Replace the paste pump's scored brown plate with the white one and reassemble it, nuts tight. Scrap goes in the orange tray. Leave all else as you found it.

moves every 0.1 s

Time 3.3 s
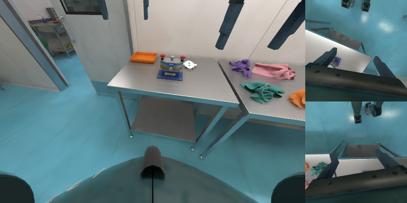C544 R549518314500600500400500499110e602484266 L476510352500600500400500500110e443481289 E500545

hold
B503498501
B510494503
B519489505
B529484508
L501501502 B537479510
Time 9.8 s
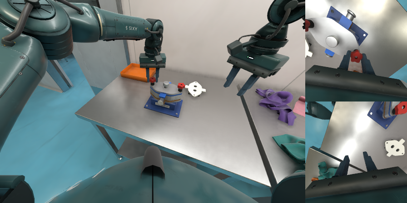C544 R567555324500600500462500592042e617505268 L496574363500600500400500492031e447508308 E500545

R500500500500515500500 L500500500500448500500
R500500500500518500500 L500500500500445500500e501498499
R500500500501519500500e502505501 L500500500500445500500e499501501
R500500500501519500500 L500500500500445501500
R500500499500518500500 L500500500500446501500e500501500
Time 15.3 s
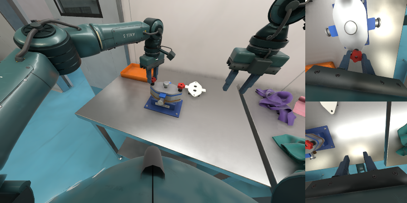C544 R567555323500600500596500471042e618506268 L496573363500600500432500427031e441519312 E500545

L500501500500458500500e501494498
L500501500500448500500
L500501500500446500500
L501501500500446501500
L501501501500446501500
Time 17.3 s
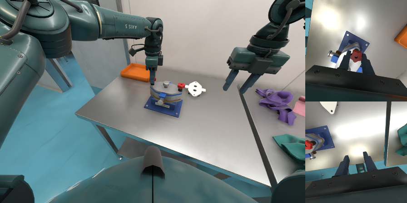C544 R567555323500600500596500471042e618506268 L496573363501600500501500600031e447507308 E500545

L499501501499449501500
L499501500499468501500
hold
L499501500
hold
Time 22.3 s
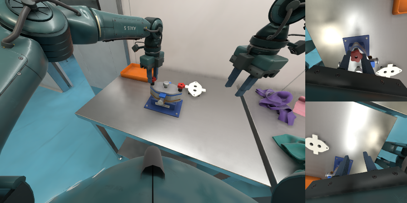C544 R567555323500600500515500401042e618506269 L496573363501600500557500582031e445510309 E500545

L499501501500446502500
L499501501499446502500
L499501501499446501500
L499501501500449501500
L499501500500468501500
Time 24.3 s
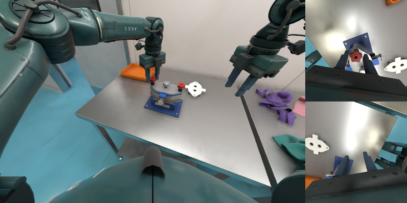C544 R567555323500600500515500401042e618506268 L496573363500600499586501550042e445511309 E500545

L499500500500554500500
L500500500500554500500
L500500500500555499500
L500500500500554499500
L500500500500554500500e498502500
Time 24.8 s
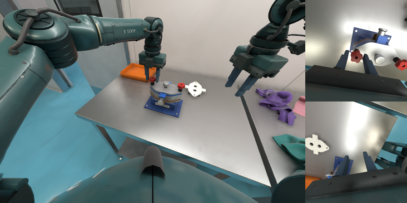C544 R567555323500600500515500401042e618506268 L496573363500600499589500454042e443515311 E500545

L500500500500554500500
L500500500500554499500
L500501500499554499500
L500501500499555500500
L500500500500554500500
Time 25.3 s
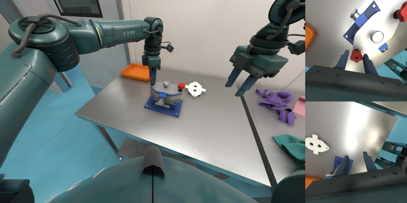C544 R567555323500600500515500401042e618506268 L496573363500600499509499400042e442517311 E500545

L500500500500554500500
L500500500500555500500
L500500500499551499460
L500500500500532499460
L500501500500508500463
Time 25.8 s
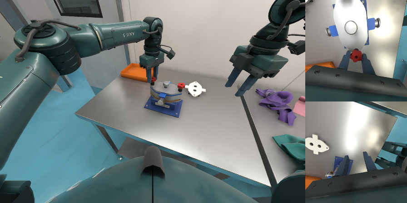C544 R567555323500600500515500401042e618506268 L496573363500600500429500429032e441520312 E500545

L500501500500479501500e502495498
L500501500500457501500
L500501500500447501500
L501501500500446501500
L501501500500446501500
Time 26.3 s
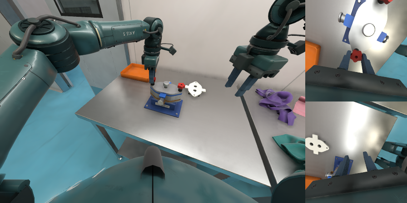C544 R567555323500600500515500401042e618506268 L496573363500600500492500400031e442517311 E500545

L501501501500446501500
L501501501500446501500
L501501501501445501500
L501501501501445501500e503492497
L501501502501446501500
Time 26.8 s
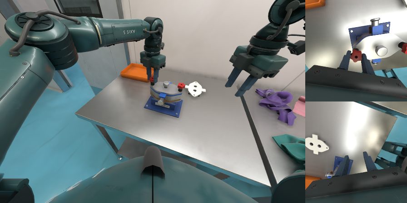C544 R567555323500600500515500401042e618506268 L496573363500600499580499440031e443515311 E500545

L500501502501446501500
L500501502501445501500
L500501502500445502500
L500501502500445502500
L500501502500446502500
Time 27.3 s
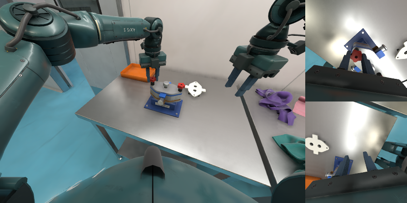C544 R567555323500600500515500401042e618506269 L496573363501600499594499535031e444512310 E500545

L499501502500446502500
L499501502500446502500e507492496
L499501502500445502500
L499501501500445502500
L499501501499446501500
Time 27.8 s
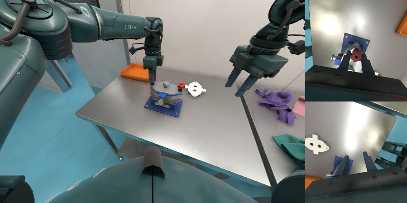C544 R567555323500600500515500401042e618506268 L496573363501600500520500598031e446508308 E500545

L499501501499446501500
L499501501499450501500
L499501500499467501500
hold
L499501500
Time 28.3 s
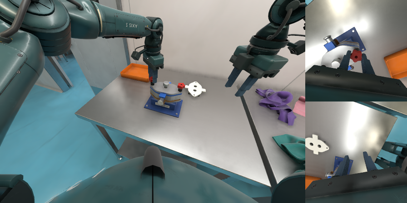C544 R567555323500600500515500401042e618506268 L496573363501600500454500589031e447506307 E500545

hold
L499501500499500501511
hold
L499500500499504500500
L500499500500522500500
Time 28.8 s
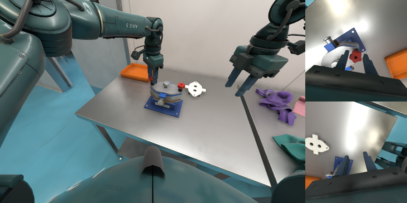C544 R567555323500600500515500401042e618506268 L496573363500600499459501591042e448507307 E500545

L500499500500542500500
L500500500500553500500
L500500500500554499500
L500500500500554499500
L500500500500554500500e499504502
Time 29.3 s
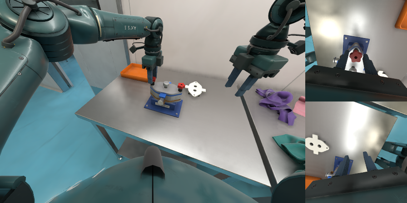C544 R567555323500600500515500401042e618506268 L496573363500600499551500586042e445510309 E500545

L500500500500555500500
L500500500500555500500
L499500500500554500500
L499500500499554500500
L500500500499554500500
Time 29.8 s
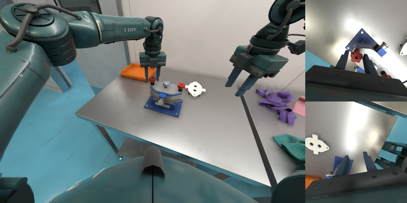C544 R567555323500600500515500401042e618506268 L496573363499600499600501503042e444513310 E500545

L501500500500554499500
L500500500500554499500
L500500500500555499500
L500500500500554500500
L500501500500554500500e500502501
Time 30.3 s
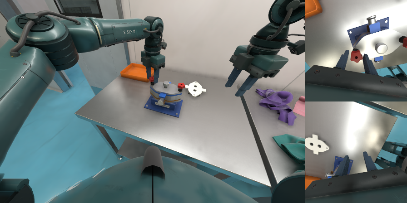C544 R567555323500600500515500401042e618506268 L496573363500600500556500417042e442516311 E500545

L500500500499554500500
L500499500499554500500
L500500500500554499500
L499500501500554499500
L500501500500554500500
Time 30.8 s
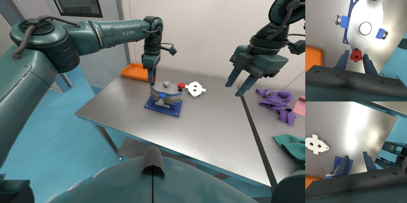C544 R567555323500600500515500401042e618506268 L496572363500600500460500408042e442518312 E500545

L501501500500551500460
L500501500499533500460
L500501500499508500460
L500501500500479500467
L500501500500458500500
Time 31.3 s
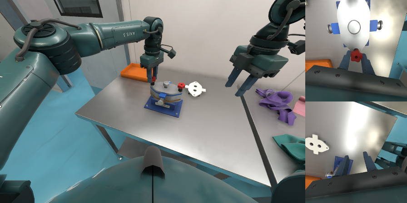C544 R567555323500600500515500401042e618506268 L496573363500600500446500416031e442519312 E500545

L501501500500448500500e501493498
L501501500501446501500
L501501500501445501500
L501501501501445501500
L501501501501446501500
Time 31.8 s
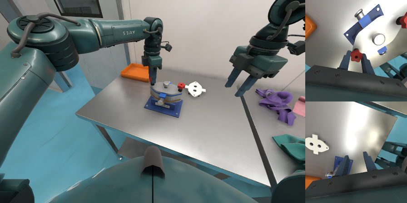C544 R567555323500600500515500401042e618506269 L496573363500600499541499409031e442517311 E500545

L501501501501446501500
L501501502501446501500
L501501502500445501500
L500501502500445501500
L500501502501446502500e506492497
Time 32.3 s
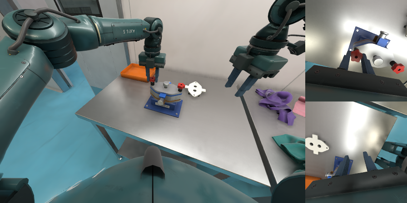C544 R567555323500600500515500401042e618506269 L496573363501600499599499486031e443515311 E500545

L500501502500446502500
L500500502500446502500
L499500502500445502500
L499500502500445502500
L499500502500445502500
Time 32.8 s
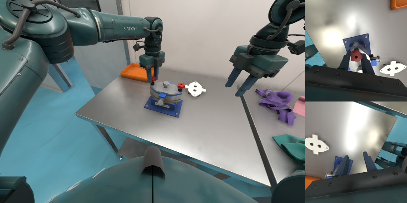C544 R567555323500600500515500401042e618506268 L496573363501600499565500576031e444511309 E500545

L499500502500445502500
L499500502500446502500e508492496
L499500501500446502500
L498500501499446502500
L499500501499450501500
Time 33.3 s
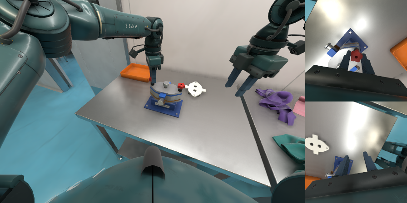C544 R567555323500600500515500401042e618506268 L496573363501600500472500596031e447507307 E500545

L499500500500468501500
L499500500500487501500
hold
hold
L499500500499500501511
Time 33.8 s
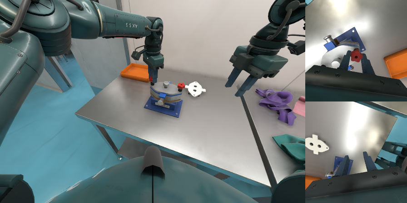C544 R567555323500600500515500401042e618506268 L496573363501600500453500588031e447506307 E500545

L499499500499504501500
L499499500500522500500
L500500500500542500500
L500500500500551500500
L500500500500553500500
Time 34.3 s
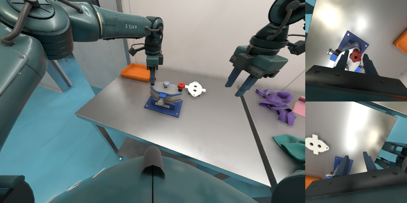C544 R567555323500600500515500401042e618506268 L496572363500600500512500599042e446508308 E500545

L500500500500553499500
L500500500499553500500
L500500500499553500500
L500500500500553499500
L499501500500553499500e497502501
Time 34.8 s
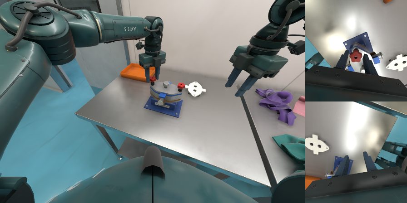C544 R567555323500600500515500401042e618506268 L496573363500600499589500545042e444512310 E500545

L500500500500553500500
L501499500500553500500
L500500500500553499500
L499501500500553499500
L500501500500553500500
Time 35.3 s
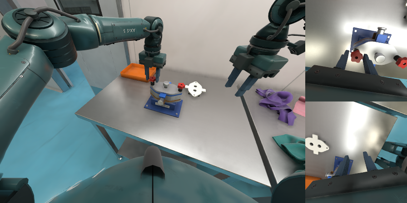C544 R567555323500600500515500401042e618506268 L496573363500600500587500450042e443514310 E500545

L500500500500553500500
L500500500500550500460
L499501500499531500460
L500501500499508500464
L499501501500481500500
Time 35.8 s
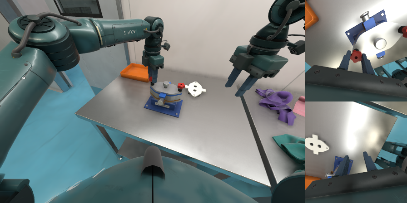C544 R567555323500600500515500401042e618506268 L496573363500600499550500413031e443516311 E500545

L500501501501460500500
L500501501500450500500
L500501501500448500500e503493498
L499501501501448501500
L500501501501449501500
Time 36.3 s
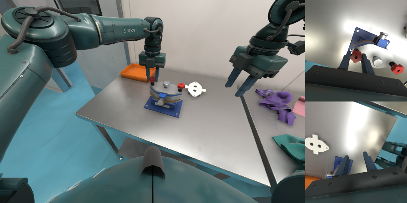C544 R567555323500600500515500401042e618506268 L496573363500600499599500487031e443514310 E500545

L500501501500449501500
L500501501500449501500
L500501501500449501500
L500501501500449501500
L500501501500449502500
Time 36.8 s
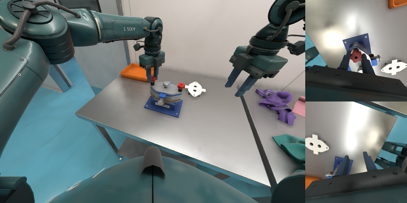C544 R567555323500600500515500401042e618506268 L496573363501600499569500573031e444511309 E500545

L500501501500449502500
L500501501500450501500e507492496
L500500501500452501500
L500499501500469501500
L500498500
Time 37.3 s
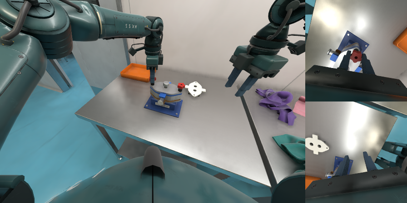C544 R567555323500600500515500401042e618506268 L496572363500600499502501600031e447508308 E500545

hold
L500498500500500500500
hold
hold
R492501506500499500500 L499493500500502500500
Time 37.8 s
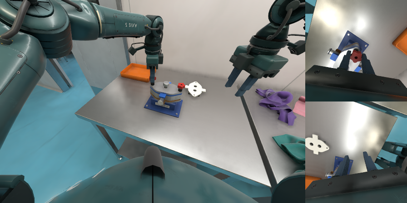C544 R567555323500600500515500401042e618506268 L496572363500600499502501600031e447508308 E500545

R482503513500498500500 L497486500500505500500
R470505522500498500500 L490485501500511500500
R462506528500497500500 L481489502499515500500
R457507531500497500500 L469496503499517499500
R456508532500497500500 L460504503500518499500
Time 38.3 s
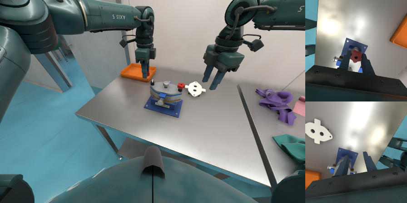C544 R549558337500600500519500402042e605501283 L486566364500600499526501597031e440505307 E500545

R456508532500497500500 L458514503500518500500
R458507531500497501500 L461522503500517501500
R465510526501497501500 L463527503500517501500
R474512519501497500500 L463528503500517500500
R486511510 L463528502500517500500
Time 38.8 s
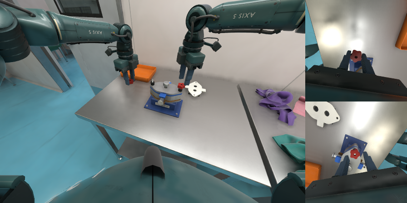C544 R531563350500600500525500403042e585502299 L465579365500600499555501583031e423509306 E500545

R495507504500499501500 L463528503500518500500
R500504501 L463528503500518500500
L463528503500517500500
L463528503500517500500
L464528503500517500500
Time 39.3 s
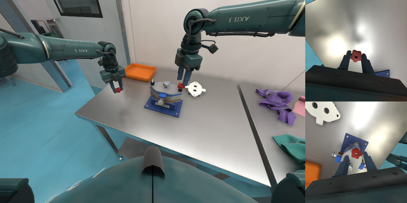C544 R530565351499600500525500403042e584503300 L445594367500600499579501561031e409518305 E500545

L470526503500518500500
L478523502500517500500e491511498
L487517501500513500500
L495511500500509500500
L499506500500505500500
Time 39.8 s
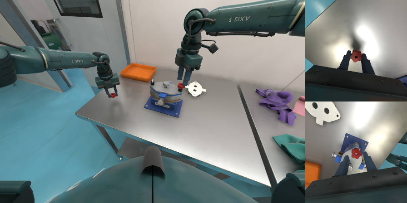C544 R530564351499600500525500403042e584503300 L437604367500600499592500540031e405524304 E500545

hold
hold
hold
R500509500501499499500 L500505500500501500500
R500517499501498499500 L501511501500502500500
R500518499e500503502 L501511501
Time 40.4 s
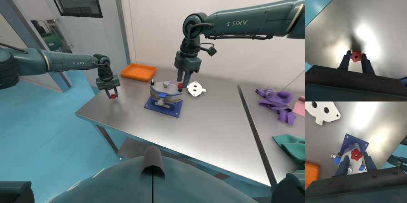C544 R530568351500600501527500404042e584504300 L437606367500600499593501538031e405525305 E500545

R501513500500499500500 L500506501
R500506500 L500503500
L500501500
R500500500
R500500500500500500460 L500500500500500500511
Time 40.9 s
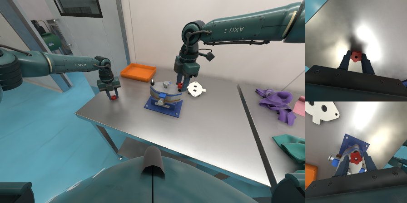C544 R530572350501600500528500404042e584505301 L437608368500600499593501538031e405526305 E500545

R500500500500500500460
R500500500500500500463
hold
R500499500500497500500
R500499500500477500500 L500496500
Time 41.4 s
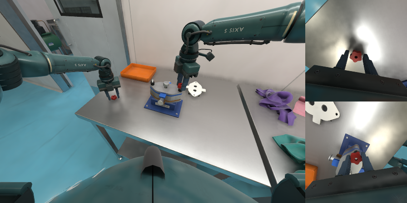C544 R530572351500600501529500404031e584505301 L437608368500600499593501538042e405526305 E500545

R500499500500456500500 L500492500500501500500
R500499500500446500500 L500486500500503500500
R500499500500445500500 L500482499500505500500
R500499500500445500500 L500481499500511500500
R500499500500445500500 L500482500500516500500
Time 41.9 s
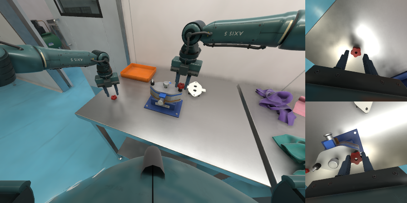C544 R530572351500600501594500466031e587510302 L437601367500600500596500529042e404523304 E500545

R500499500500444500500e503506501 L500486500499515500500
R500499500500444500500 L500490500500510500500
R500499500500444501500 L500495499500505500500
R500499500500444501500
R500499500500444501500
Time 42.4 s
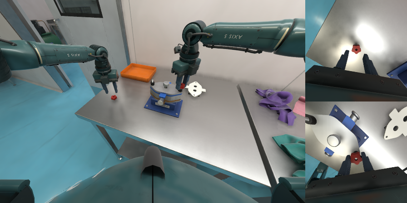C544 R530572350500600501577500564031e588515303 L437596367500600499599501513042e404522303 E500545

R500499500500444501500e501505501
R500499500500445500500
R500499500500444500500
R500499500500444500500
R500499500500444500500
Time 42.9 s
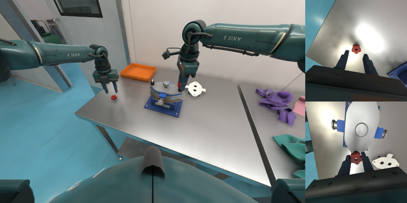C544 R530571350500600500485500599031e589518304 L437596367500600499599501513042e404521303 E500545

R500499500500444500500
R500499500500444500500e500503501
R500499500500444500500
R500499500500444500500
R500499500500444500500
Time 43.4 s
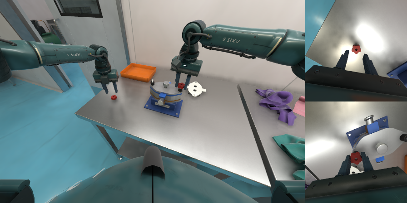C544 R530571350500600500407500537031e589521305 L437596367500600499599501513042e404521303 E500545

R501499500500445500500
R501499500500444500500
R501499500500448500500e500500500
R501499500500467500500
R501499500500488500500
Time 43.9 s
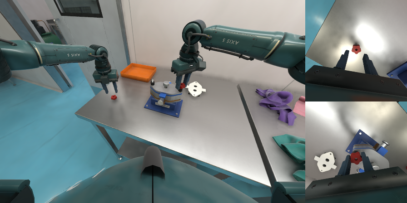C544 R530571350500600500413500451031e589523305 L437596367500600499599501513042e404521303 E500545

R501499500500498500500
hold
R501499500500500500511
hold
R500498500500505500500
